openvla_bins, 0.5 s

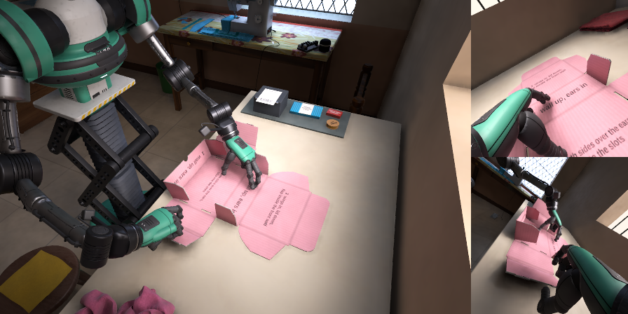R -171 197 758, 21 54 82, 64 -71 30, 30, tips 17 16 107, 16 79 107, 6 43 74, -10 40 66, -22 39 60. L 11 71 946, -9 88 46, -84 -32 43, 96, tips 15 11 122, 24 -104 125, 7 -104 125, -10 -40 67, -21 -39 60. Base. Camera 697, 0 -75 -66

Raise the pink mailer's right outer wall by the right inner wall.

137 127 154 132 131 125 68 128 130 127 128 125 128 128 128 128 128 128 128 128 128 128 128 128 128 128 128 128 226 128 128 128 128 128 128 128 127 128 128 128 128 128 128 128 128 128 128
